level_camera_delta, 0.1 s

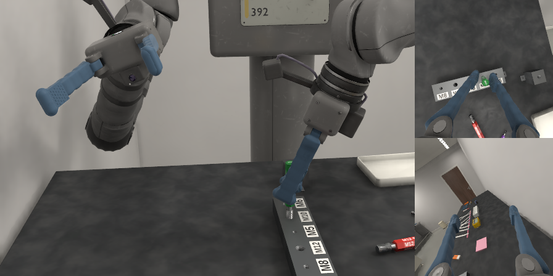R -134 151 608, -8 7 -99, -93 34 10, 124. L 106 345 707, -36 92 14, 36 0 93, 25. Camera 421, -1 35 94, 100 4 0

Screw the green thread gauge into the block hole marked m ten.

R500500500500500500500 L499498500500436501500
